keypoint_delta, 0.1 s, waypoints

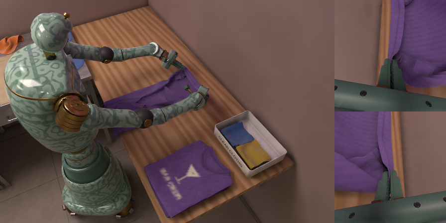R 169 1099 1056, 30 54 79, 43 -81 39, 4. L 59 1098 1274, 82 53 -21, -56 82 -12, 3. Base. Camera 1984, -3 77 64, 100 3 0

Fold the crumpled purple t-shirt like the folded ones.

R500500500503496502499504498 L500500500503496501498503500 B499500500
